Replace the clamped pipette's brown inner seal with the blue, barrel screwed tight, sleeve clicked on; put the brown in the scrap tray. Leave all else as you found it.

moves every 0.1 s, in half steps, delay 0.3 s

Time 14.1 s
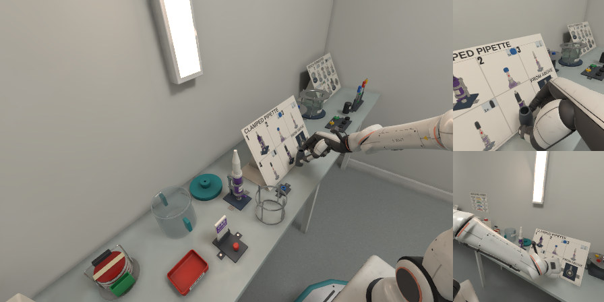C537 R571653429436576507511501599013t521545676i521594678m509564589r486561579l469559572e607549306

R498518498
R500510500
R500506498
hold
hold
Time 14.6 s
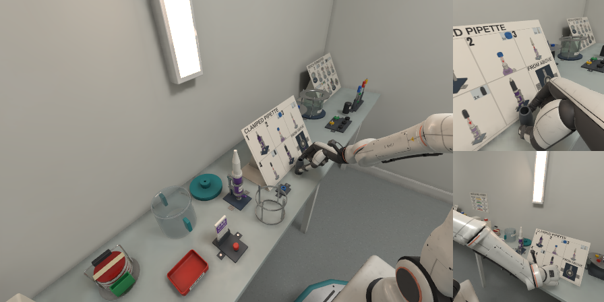C537 R572664429436577508512500599013t521545676i521593678m509564589r486561579l469559572e608551313

R500500500500500500500
hold
hold
hold
R500500500
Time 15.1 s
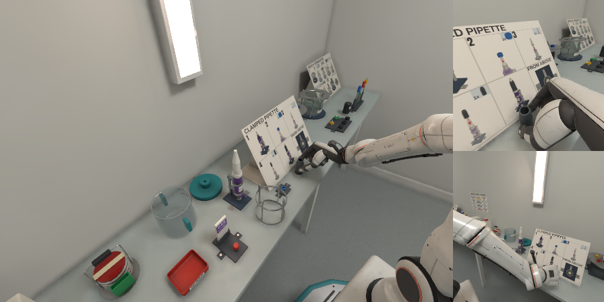C537 R572664429436577508512499599013t521545676i521593678m509564589r486561579l469559572e608551313

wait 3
Rt504545481i510448476
Rt502523493i505473492
Rt500500499i500500501
Rt500499500i499501500
Rt500499500i499501500r501500500l499500500
Rt500499500i499502499
R500498498t500498499i500503499
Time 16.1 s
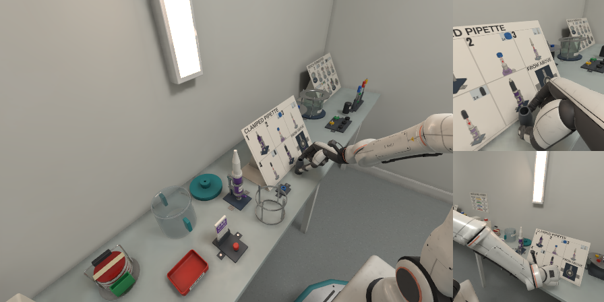C537 R572664430436577508512499599015t521543676i522594678m509564589r486561579l469559572e608551313

Rt500488500i500510499m500501504r499497504l502498505
Rm500497510r499497509l501499505
Ri500505501m500497511r500497509l501499505
Rt500497501i500499501m500499510r500499503l502497505
R506492498r500500503l502497505
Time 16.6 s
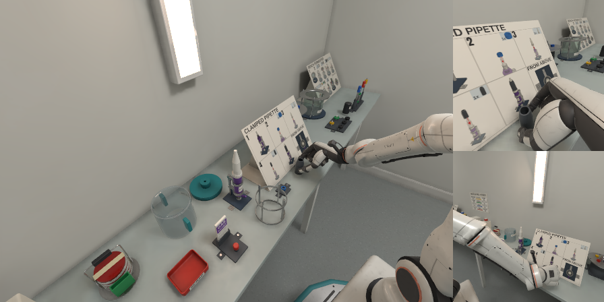C537 R572664429436577508512499599023t521537676i521600677m509564590r486560581l468559573e608551313

R516482497498500500500r500501505l501498504
R522468495m499500502
R524458495r500500503l500500502
R524448495l500501502
R526442495m500500501
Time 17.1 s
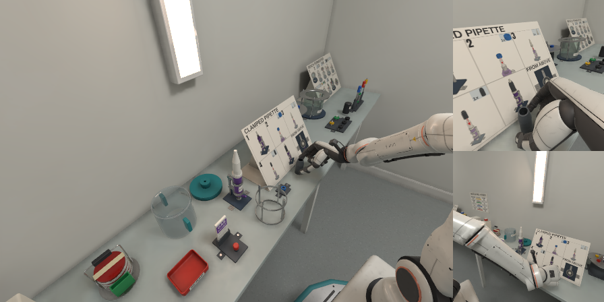C537 R574662429436577508512500599033t521529677i521604678m509562604r486557591l470555582e608550312

R524446497
R516458499
R510476498
R504490498
hold
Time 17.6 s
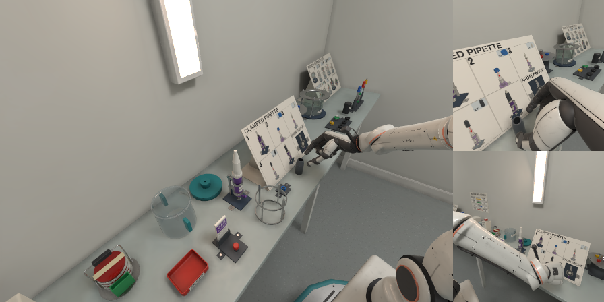C537 R580649428436577508512500599033t521529677i521604678m509561605r486557594l470556585e607549303

hold
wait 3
R498498498
hold
R498500500
hold
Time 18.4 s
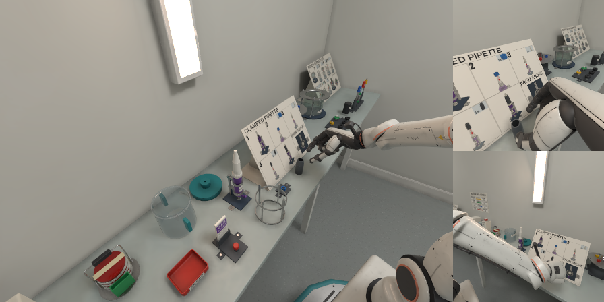C537 R582646428436577507512500599033t521529677i521604678m509561605r486557594l470556585e607549301

hold
R500498498
Rt500495501i501508501m500500507
Rt500481502i501522502m498508534
Rt500466500i505533500m497542562
Rt501464498i508528499m502575560
Rt501475496i505516497m504570533
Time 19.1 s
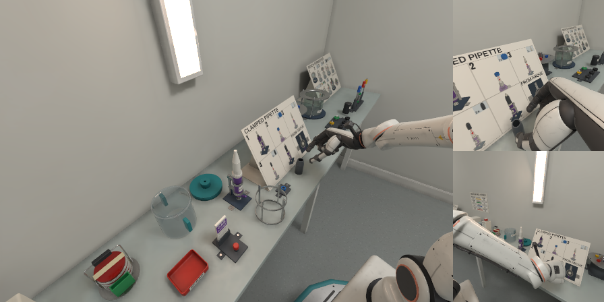C537 R581646428436577507512500599033t521529677i521604678m509561606r486557594l470556585e607549301

Ri506509498m501545507
Rt500497499i504505499m500520500
hold
hold
R488482496502494496500t500509502i500497501m500497500
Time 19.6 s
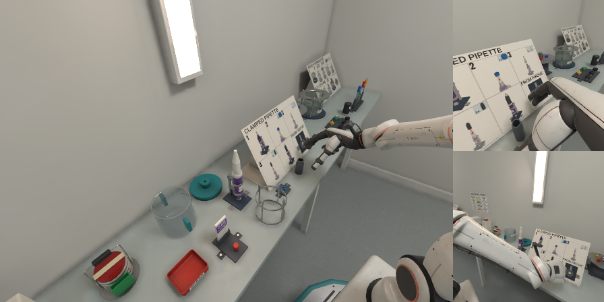C537 R581646428436577507512500599136t522485675i532646677m510640678r486557594l470556585e607549301

R474462491502486490500t500514502i500493501m500491500
R458442486503480484500t500515501i500489500m500489500
R449428482503476482500t500511500m500489500
R443420480503472480500t500509500i500496498m500489500
R439416478501470478500t500511500i500494499m500489500
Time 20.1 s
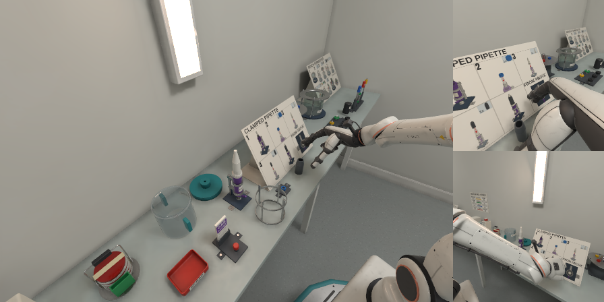C537 R579642427439579505507499600130t522493677i534643679m509645678r486557594l470556585e607549299

R439418478501470478500t500511500i500489500m500489500
R439418478503470480500t500510500i500488500m500488500
R439418480503470482500t500509500i500488500m500488500
R441426478501474482500t500508500i500488500m500488500
R431442473501486482500t500508500i500488500m500488500
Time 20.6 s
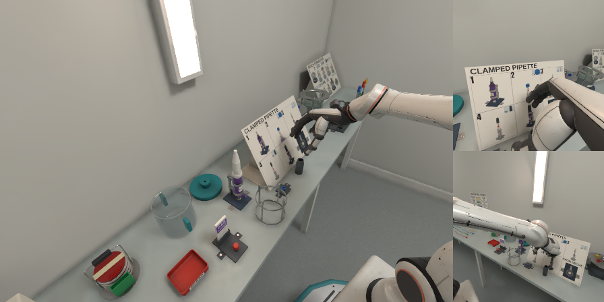C537 R564622421456589494482498598094t522512677i533628678m509626678r486557594l470556585e606549292

R417454467501500482500t500508500i500488500m500487500
R405468459501514484500t500509500i500488500m500488500
R404480456503522484500t500510500i500494500m500494500
R400484456503526484500t500503500i500495500m500496500
R401484460503526486500t500504500i500496500
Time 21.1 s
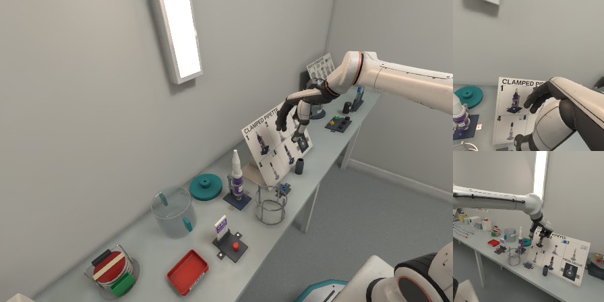C537 R546605413475596490467501594061t522525677i533608678m509606678r486557594l470556585e607549291

R401484460503526486500t500507498i500495499m500495498r500500499l500500499
R403484460503526484500t500502500i500499500m500500499r499500500l501500500
R405486461503524484500m500501500
R409490463501524486500
R427504469500522488500
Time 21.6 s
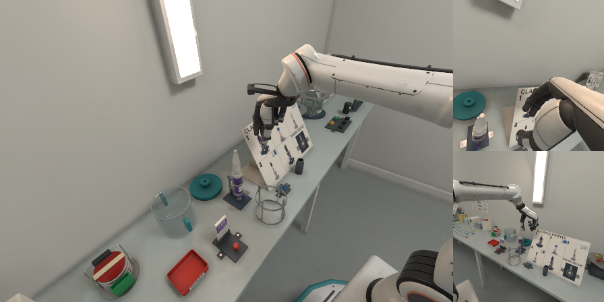C537 R520600402487599497491502600041t522535677i533598678m509597678r486557594l470556585e606549296

R447520478498520492500
R474548489498522496500
R492570498498524498500
R502586500498524500500
R504584498498524500500
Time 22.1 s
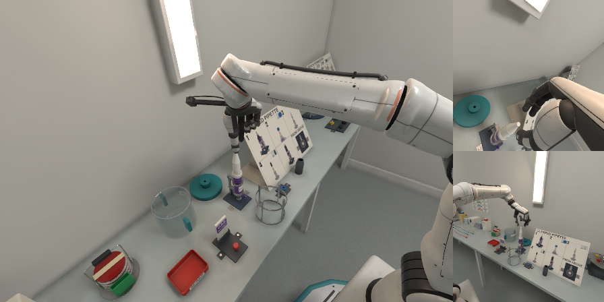C537 R499600393499600501514499599042t522534677i533598678m509598678r485557594l470556585e588551306

R504564498498518500500
R502544498500512500500
R504522500500506500500
hold
hold
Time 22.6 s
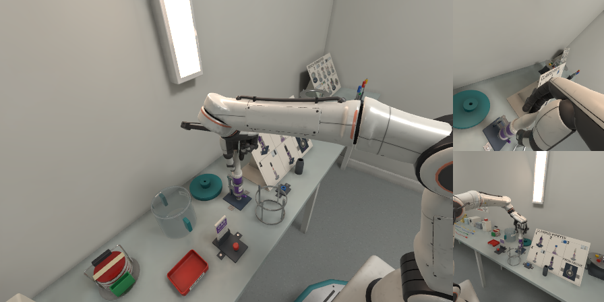C537 R498619392500600500533500594042t522534677i533598678m509598678r485557594l470556585e582553309

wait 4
R504498500
hold
hold
hold
Rt500507500i500495500m500495500
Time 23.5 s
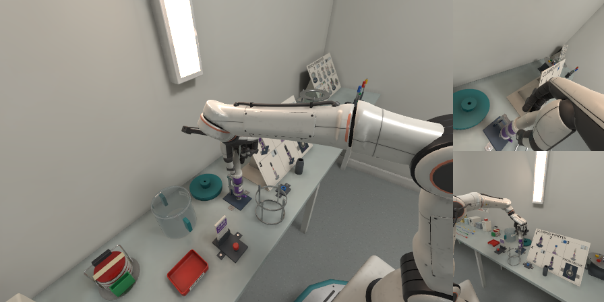C537 R498623392500600500537500593042t522534677i533598678m509598678r485557594l470556585e581554310

hold
Rt500506500i500495500m500495500
Rt500506500i500495500m500495500
Ri500495500m500495500
Rt499505500i500494500m500495500
Rt499501499i500494500m500495500
Ri500494500m500500499
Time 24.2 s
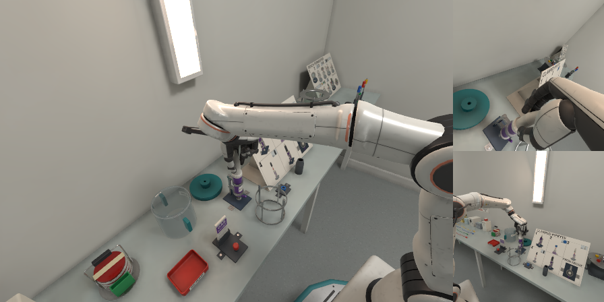C537 R498623392500600500537500593030t522542677i534593678m509592678r485557594l470556585e581554310

R504498498t501512497i499495499m500495498r500500499l500500499
Rt503534489i498487495m499486494r500501496l500500497
Rt504542484i497483492m499482492r500500496l501500496
Rt505544481i496479491m499480490r500500496l501501496
R504496500500498500500t505547478i495477491m499477489r500500496l501501496
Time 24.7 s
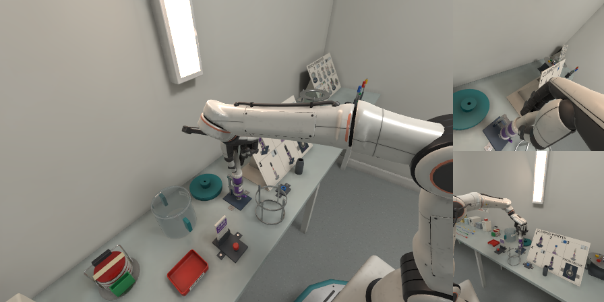C537 R498623392500600500537500593021t522545677i534585679m509588678r485557594l470556585e581554310

R504496500500496500500t506551474i495475489m499475487r500501496
R504496500500490500500r500501496l500501497
R504496502500484500500i495474489r500501496l500501497
R504496502500482502500r500501496l500501497
R504496502500480502500m499475488r500501496l500501497
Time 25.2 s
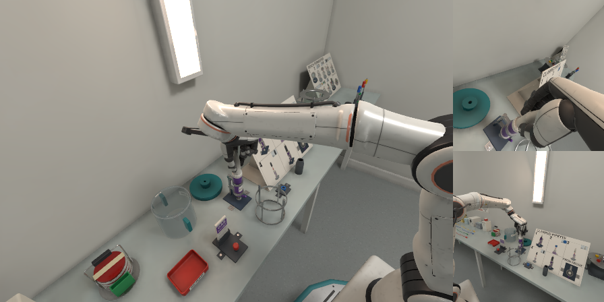C537 R498623392500600499536500593016t522548676i534586678m508587677r486557587l470557579e581554309

R504496502502474502500
R504496502502472502500t502550475r500502498l500501498
R504496502500472502500
R502496502500468500500
R502496502500462500500t497550474i497472488m500479488r499502499
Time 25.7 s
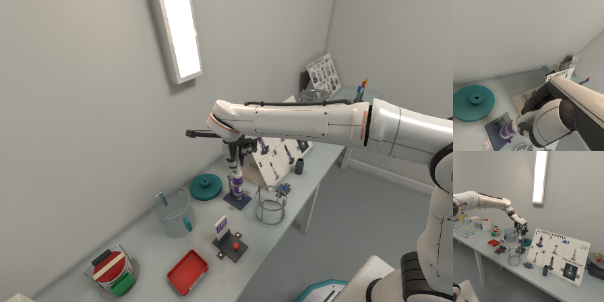C537 R498623392501600499518500598016t526549676i533586678m507585677r486559581l469559574e586552307

R502496502500454502500
R502496502500446502500
R502496500500436502500t496550475i494474489m501479489
R502496502500434504500
R504496502500438504500
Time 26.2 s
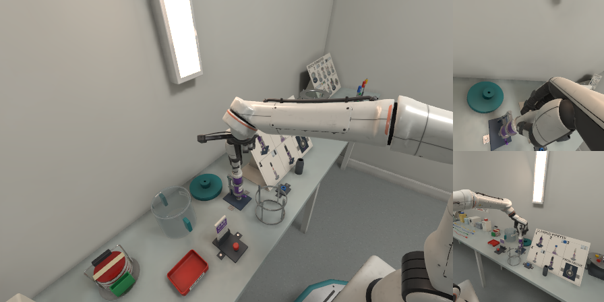C537 R498623392501600499486501599015t528549676i535586678m506584677r486561579l469559572e593550304

R504496502500444504500
R504496504500446504500t500549475i496474489m500475488
R504496504500448502500
R502496504500448502500
R502496506498446502500
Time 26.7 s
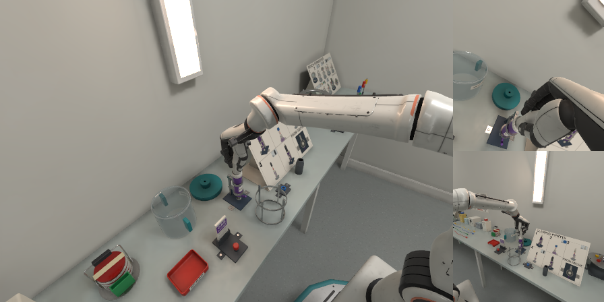C537 R498623392502600500434501575016t522549676i533586678m507587677r485561579l469559572e600549301

R502494506498444502500
R502494506498442502500
R502494506498436502500
R500494506498432502500
R500494506498436502500
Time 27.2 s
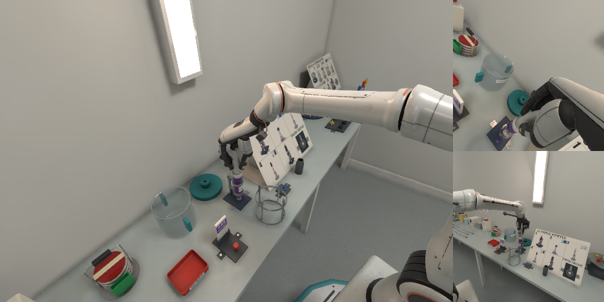C537 R499623392501600501406501534015t521549676i534584677m507587677r485561579l469559572e597550306

R500494506498440502500
R498494504498460502500
R498494504498484500500
hold
hold
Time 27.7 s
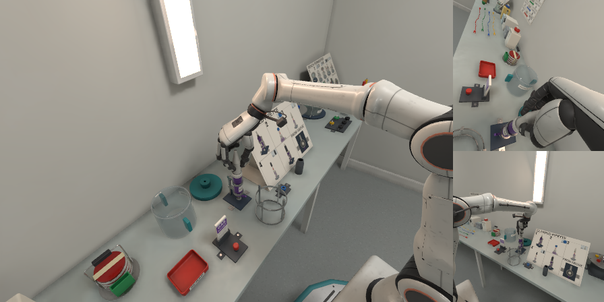C537 R499623392500600501403501476015t521549676i534584677m507587677r485561579l469559572e589554320

R498494502500502500500t500534486i497484494m501483492
R498494500500506500500t500508498i499496499m500496499
R498494500500510500500t500499500i500501500m499500500
R500494500500514500500t500499500i499502500m499501500
R500496500500530498500t500500499i500502500m500502500
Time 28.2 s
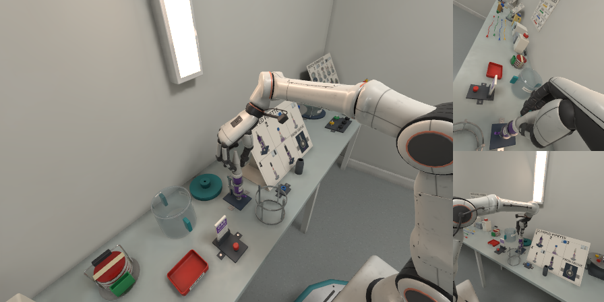C537 R499623392501600500405501469016t521549676i535584677m507587677r485561579l469559572e588555323

R498496500500546494500t500500499i500502500m500503500
R498496498500558490500t500493499i500506500m501507500r500499502l500499502
R498498498500564490500t500491500i499510500m501507500r500500505l500500504
R500498498500564490500i499507500m502504500r500499506l501498505
R500498498500564490500t500498500i499502500m501500500r501495507l502497508
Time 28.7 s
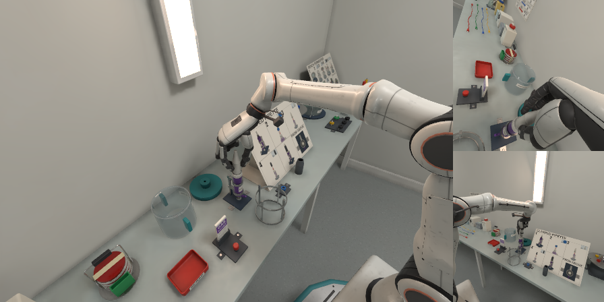C537 R499623393503600499400503492023t521544676i535588678m507589678r485561579l469559572e590553318

R500498500498566490500t500501500r500496506l501498506
R500498502496566490500r500499506l500500504
R500498502494566490500r500501505l500500503
R500500502492570490500r500500503
R502500502490578492500l501499501
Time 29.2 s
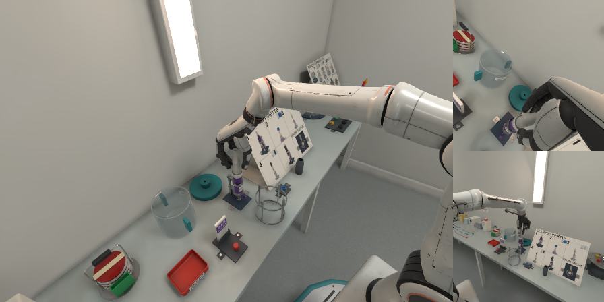C537 R499623392511599493415513550037t521537676i533596678m509595678r486556589l469556581e593551310

R504500504488584492500
R506500504486594493500
R508502504482604495500
R510500502484614497500
R510500498490614498500
